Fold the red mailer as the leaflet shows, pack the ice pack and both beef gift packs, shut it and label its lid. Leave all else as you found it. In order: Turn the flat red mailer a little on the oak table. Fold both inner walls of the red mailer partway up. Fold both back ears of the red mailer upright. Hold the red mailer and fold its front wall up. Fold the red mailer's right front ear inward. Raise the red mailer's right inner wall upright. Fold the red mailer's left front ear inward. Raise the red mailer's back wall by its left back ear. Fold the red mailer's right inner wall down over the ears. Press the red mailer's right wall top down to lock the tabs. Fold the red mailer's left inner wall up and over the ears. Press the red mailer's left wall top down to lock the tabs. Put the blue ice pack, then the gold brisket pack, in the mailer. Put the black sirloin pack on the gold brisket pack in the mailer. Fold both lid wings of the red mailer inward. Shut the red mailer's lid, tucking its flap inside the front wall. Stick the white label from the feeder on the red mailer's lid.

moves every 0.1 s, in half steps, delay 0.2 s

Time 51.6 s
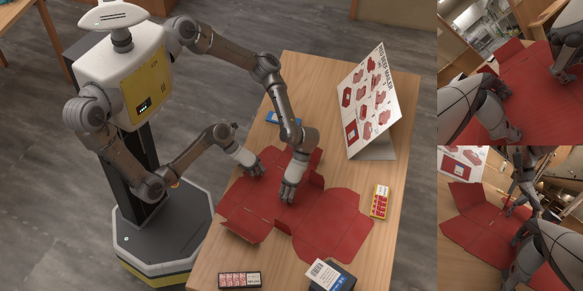C551 R519895535518598500578485440035t513511622i518576622m507547578r489544569e421858496 L552893511501600499547500588076t511495634i525403635m506402635r489403631e534825610

R506498491t502515500 Lt500493500i500504500
R506492491t502516499m500500499r500500499 Lt500495500i500503500
R506488491t502517499i500498500m500500499 Lt500496501m500501501
R506484491t502518498i500498499m500500499r500501499 Lt500497501i500502501m500500501
R507484490t502519498i500497499m500500499r500501499
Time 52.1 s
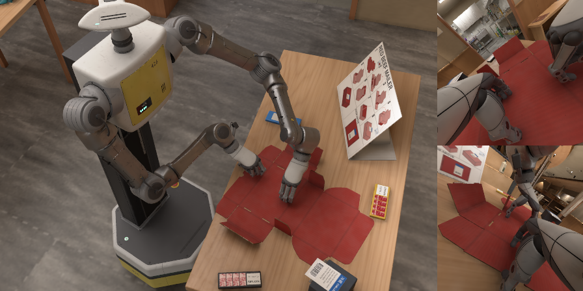C551 R519894535518598499578485440035t513510623i518575622m507547576r489544568e421858496 L552893511501600499547500588075t511495633i525403635m506404634r489403631e534825610

R509484489t502519498i500497499m500500498r500500499e511494485 Lt500498500
R509484489t502520497r500500499e516490478
R509488489t502521497i500498499r500500499 L495532506
R507494490t502521497m500500499r500500499
Rt502520497i500501500
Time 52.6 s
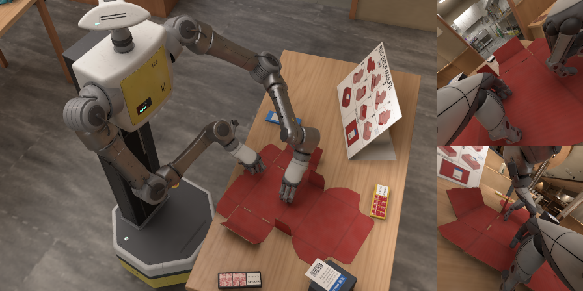C551 R520890534519598499578485440033t513510623i518571621m507548574r489544566e423857495 L552893511500600499547501588075t511495634i524403635m506404635r489403631e534825610

Rt502516498i499505501
Rt502514499i499506502m500500501r500500501 Li501501500
Rt502514499m500500502 Lt500499500
Rt502515499
Rt502515499r500500501
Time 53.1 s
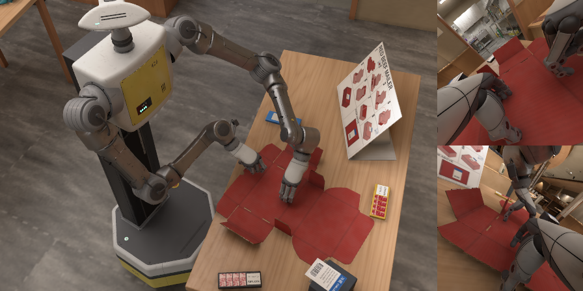C551 R520889534519598499578485440036t513509623i517575622m507548574r489544566e424857494 L552893511501600499547501588075t511495633i524403635m506404634r489403631e534825610

Rt502515498m500500501
Rt502515498r500500501
Rt502515498
Rt502515498
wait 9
R509488489
R516476484t502513498i499504501m500500505r500499504
R519472482t503516498
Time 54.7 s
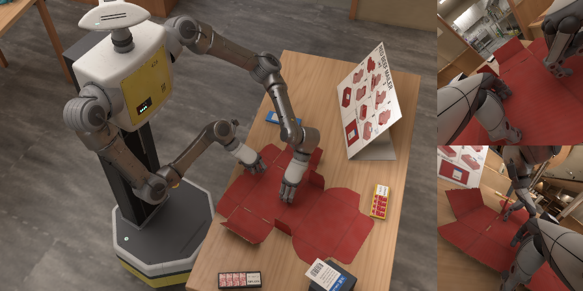C551 R520890534519598499578485440037t513509624i517576623m507548576r489544567e424857494 L552893511501600499547501588075t511495633i524403635m506404634r489403631e534825610

R520474480t504520498m500500503
R521476478t504524497i500501500
R521478478i500501500
R502484489t505527496i500501500
R477494502t505527496i500501500e484506492
